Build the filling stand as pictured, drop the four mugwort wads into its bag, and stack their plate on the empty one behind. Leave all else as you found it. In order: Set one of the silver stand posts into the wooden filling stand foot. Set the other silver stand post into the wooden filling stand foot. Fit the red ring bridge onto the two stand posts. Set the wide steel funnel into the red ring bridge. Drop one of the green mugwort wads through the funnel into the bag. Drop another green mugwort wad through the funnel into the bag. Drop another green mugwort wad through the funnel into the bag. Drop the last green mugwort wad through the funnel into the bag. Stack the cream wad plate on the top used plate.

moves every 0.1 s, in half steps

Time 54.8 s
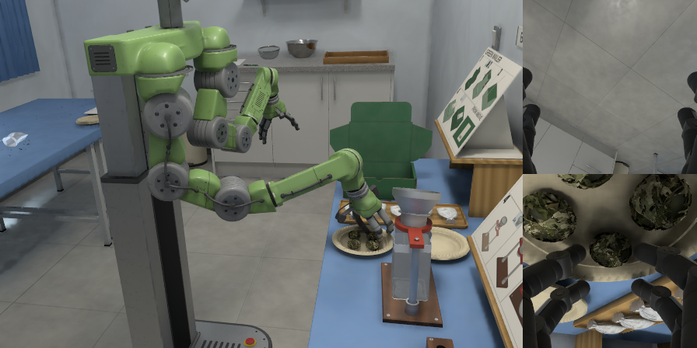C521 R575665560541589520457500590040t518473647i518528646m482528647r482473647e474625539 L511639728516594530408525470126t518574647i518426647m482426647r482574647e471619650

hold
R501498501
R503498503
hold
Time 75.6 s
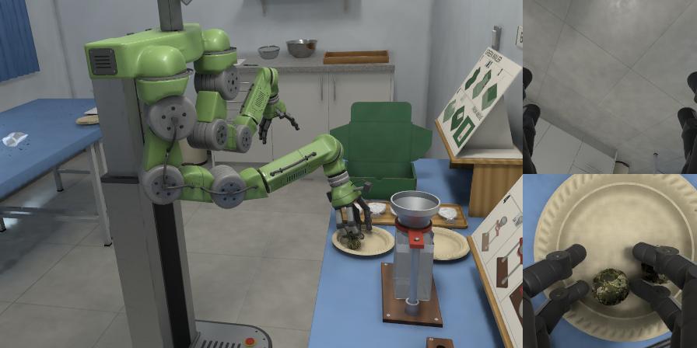C521 R562665560533591477443500418037t518474646i518527647m482526647r482473646e470620547 L511639728516594530408525470126t518574647i518426647m482426647r482574647e471619650

Rt500511500i500488500m500488500r500512500
R499500499t500500499i500498500m500498500r500501500
Rt500499499i500497498m500494497r500505498
R497498497t500502498i500493496m500488495r500511495
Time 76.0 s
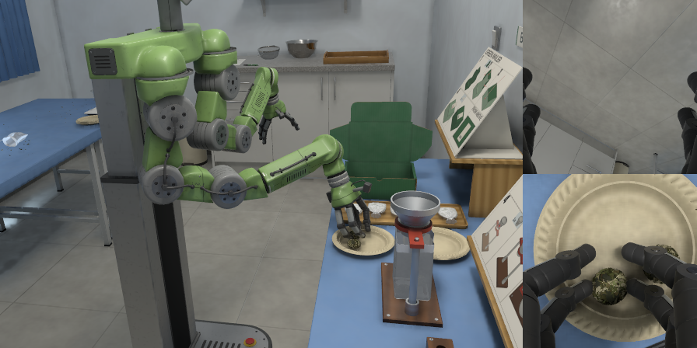C521 R562665560533591477443500418022t518480646i518518647m482522647r482477647e470620547 L511639728516594530408525470126t518574647i518426647m482426647r482574647e471619650

R497476497t500507498i500489495m500485494r500514495
R500452492t500506498r500514495
R508430473500498500500i500496498m500487495
R515416451501496501500i500499500
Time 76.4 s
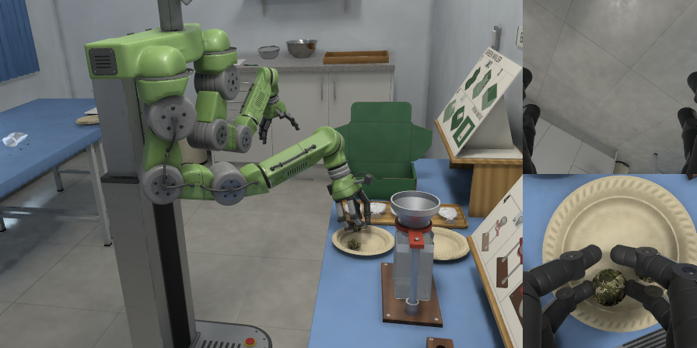C521 R562657557533591477444500417006t518486644i518508642m482520646r482478646e470617546 L511639728516594530408525470126t518574647i518426647m482426647r482574647e471619650

R518412437501494501500
R518416428501494501500e526468481
R520418427500496503500m500488496e533474480
R521414429500496503500e539470480
